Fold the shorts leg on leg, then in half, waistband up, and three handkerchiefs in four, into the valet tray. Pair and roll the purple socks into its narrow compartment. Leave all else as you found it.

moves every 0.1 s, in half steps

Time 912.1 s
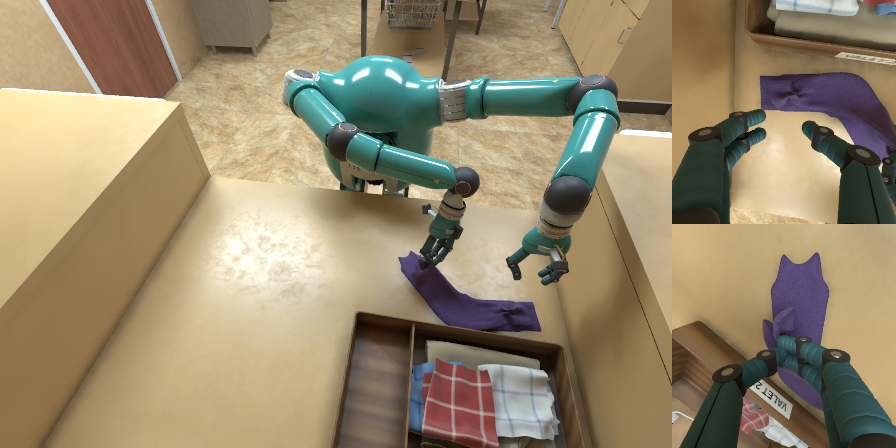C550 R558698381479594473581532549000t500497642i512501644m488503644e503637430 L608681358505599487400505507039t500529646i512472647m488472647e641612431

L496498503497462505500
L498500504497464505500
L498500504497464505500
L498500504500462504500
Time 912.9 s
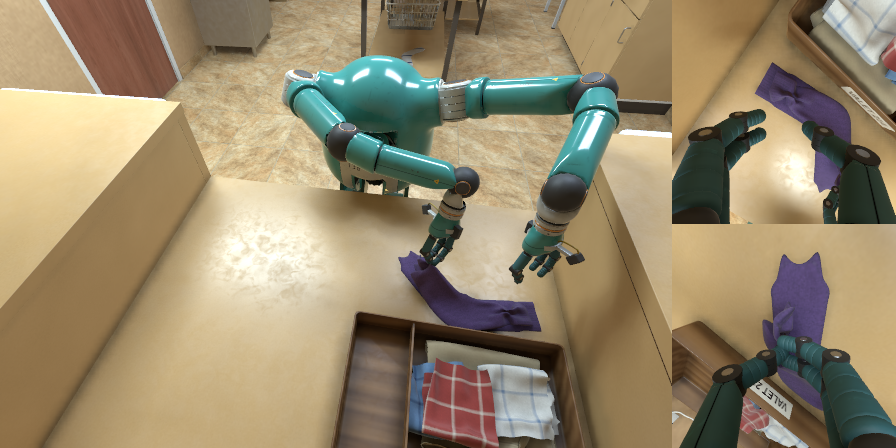C550 R558698381479594473581532549000t500497642i512501644m488503644e503637430 L607680359504599487411498454039t500529646i512472647m488472647e641611431

L496500503500464504500
L496500503497466505500
L496500503497466505500
L498500504498466504500
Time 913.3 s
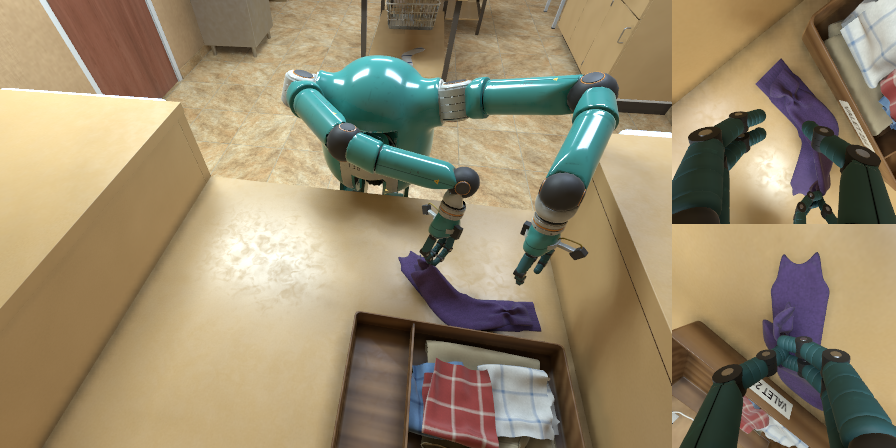C550 R558698381479594473581532549000t500497642i512501644m488503644e503637430 L606680360504599487427494432039t500529646i512472647m488472647e642611432

L496500503500466504500
L496500503500468504500
L496500503498468504500
L496500504498470504500e498492504
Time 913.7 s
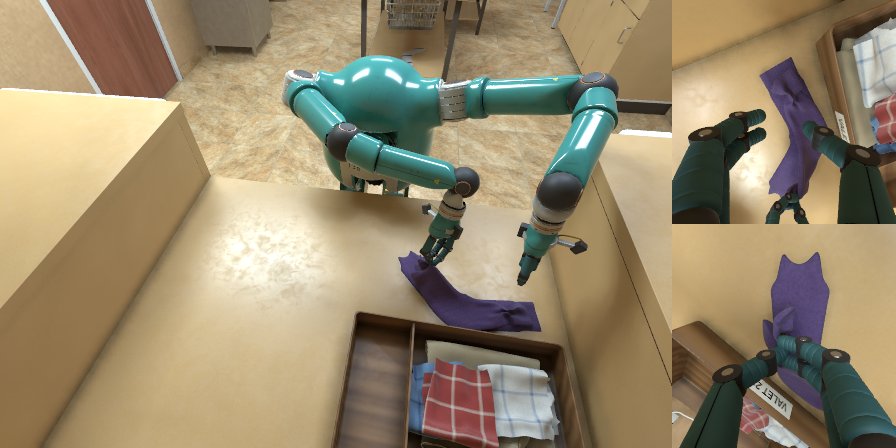C550 R558698381479594473581532549000t500497642i512501644m488503644e503637430 L605681361505599487445492417039t500529646i512472647m488472647e641611431

L496500503497470505500
L496500503497470505500
L498500504498470504500
L498500504500472504500
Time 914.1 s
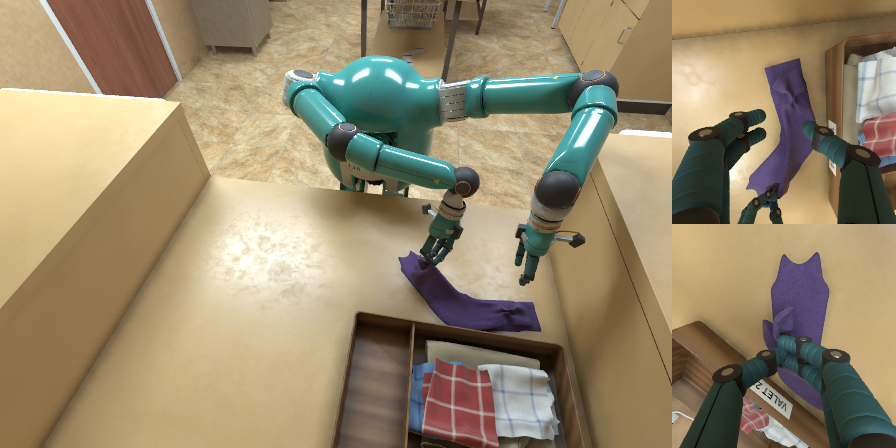C550 R558698381479594473581532549000t500497642i512501644m488503644e503637430 L605681361504599486463489408039t500529646i512472647m488472647e641610432

L496500503500474504500
L497500501499476502500
L499500502499486502500
hold
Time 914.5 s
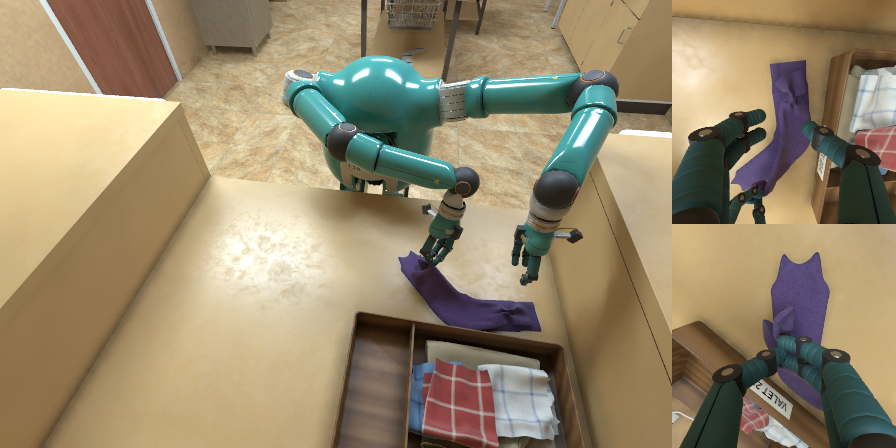C550 R558698381479594473581532549000t500497642i512501644m488503644e503637430 L604680362504599487479488403039t500529646i512472647m488472647e641610432

L500500500
hold
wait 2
R495504506
R488508510
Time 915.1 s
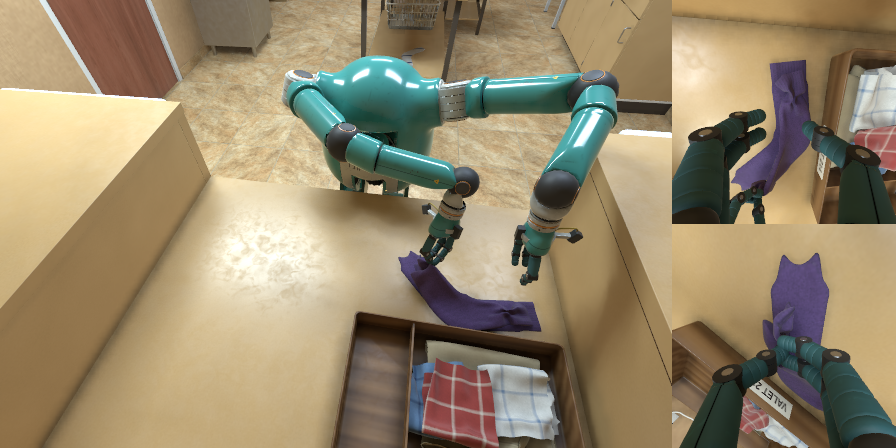C550 R557699382479594473581532549000t500497642i512501644m488503644e502637430 L604680362504599487479488403039t500529646i512472647m488472647e641610432

R485512512
R485514512
R489516512
R495518511
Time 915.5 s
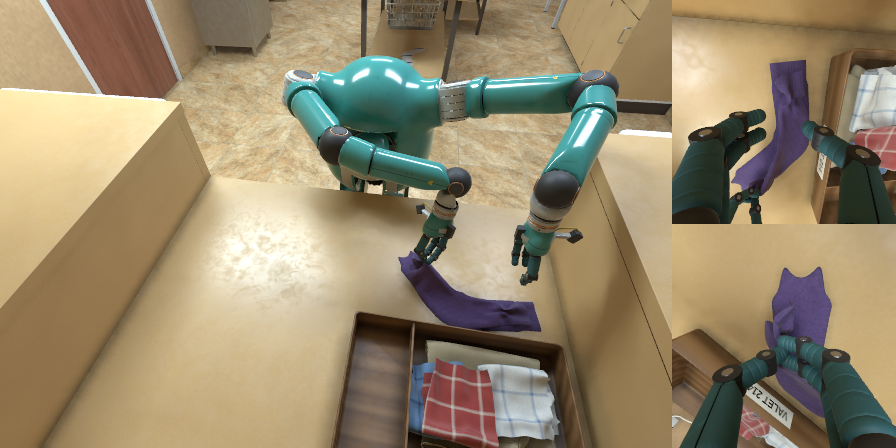C550 R554701384479594473581532549000t500497642i512501644m488503644e497638428 L604681362504599487479488403039t500529646i512472647m488472647e641610432

R499520511
R504520511
R506520510
R509522509
